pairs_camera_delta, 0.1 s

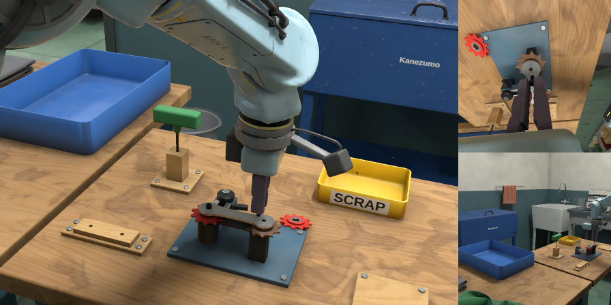R 38 61 656, -4 87 49, -27 46 -85, 6. Camera 1272, 4 -88 -48

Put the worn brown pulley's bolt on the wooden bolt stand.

position x=-29 y=-15 z=-3 rotation rx=-0.6 ry=+14.4 rz=+8.0 grip=-6
